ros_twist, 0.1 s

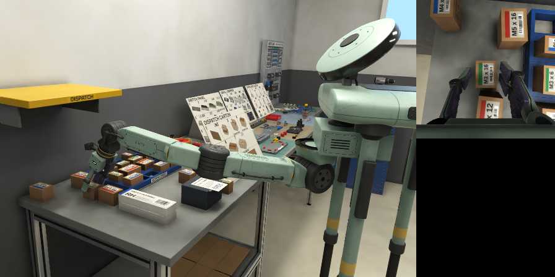R 1005 65 55, 46 -11 -88, -23 -97 0, 57. Base. Camera 381 1099 553, 18 -95 -26, -98 -19 4

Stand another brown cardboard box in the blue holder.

twist: {linear: {x: 0.005, y: -0.007, z: -0.009}, angular: {x: 0.00, y: 0.00, z: 0.00}}
gripper: {position: 0.033}
cmd_vel: {linear: {x: 0.000, y: 0.000}, angular: {z: 0.00}}
